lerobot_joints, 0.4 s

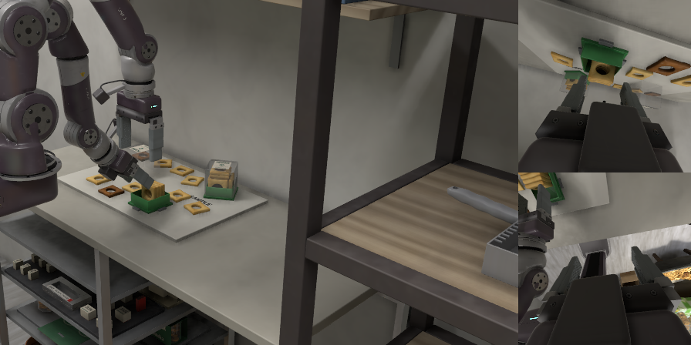R joints 0 -1 24 123 0 34 0, 333 -192 249, 0 0 -100, 0 -100 0, 94. L joints -40 40 37 99 -140 42 2, 462 -21 84, 71 -3 -71, -3 100 -7, 63. Torso joints 814. Base. Camera -572 -1322 796, 70 60 -38, 67 -74 5
{"right_j1.pos": 0.3, "right_j2.pos": -0.6, "right_j3.pos": 23.7, "right_j4.pos": 123.1, "right_j5.pos": 0.0, "right_j6.pos": 33.8, "right_j7.pos": -0.2, "right_grip.pos": 100, "left_j1.pos": -39.7, "left_j2.pos": 40.1, "left_j3.pos": 36.9, "left_j4.pos": 99.2, "left_j5.pos": -140.0, "left_j6.pos": 42.0, "left_j7.pos": 2.2, "left_grip.pos": 67, "t1.pos": 813.9, "forward.pos": 0.0, "left.pos": 0.0, "turn_left.pos": 0.0}

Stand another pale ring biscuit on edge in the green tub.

{"right_j1.pos": 0.3, "right_j2.pos": -0.5, "right_j3.pos": 23.7, "right_j4.pos": 123.0, "right_j5.pos": -0.1, "right_j6.pos": 33.9, "right_j7.pos": -0.2, "right_grip.pos": 100, "left_j1.pos": -22.0, "left_j2.pos": 31.7, "left_j3.pos": 39.2, "left_j4.pos": 97.1, "left_j5.pos": -160.0, "left_j6.pos": 13.9, "left_j7.pos": 32.2, "left_grip.pos": 67, "t1.pos": 813.8, "forward.pos": -0.1, "left.pos": -0.2, "turn_left.pos": 0.0}
